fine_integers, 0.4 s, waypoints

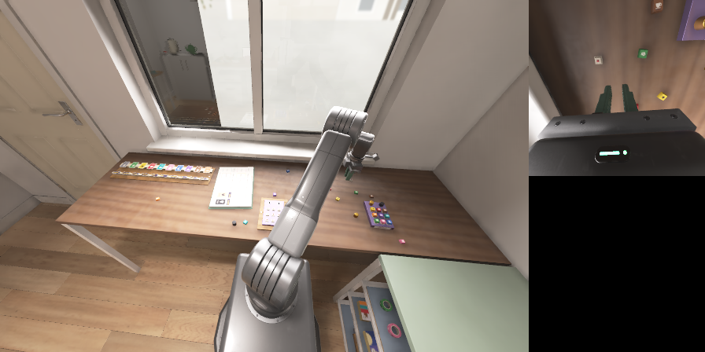R 638 -377 65, -1 0 -100, -100 0 1, 19. Base. Camera -86 6 739, 71 7 -70, 10 -100 0
63802,-37738,6490,22216,-22187,-112,1887,0,0,0

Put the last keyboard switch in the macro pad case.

67135,-42468,6522,22214,-22185,1,1887,2,-6,0
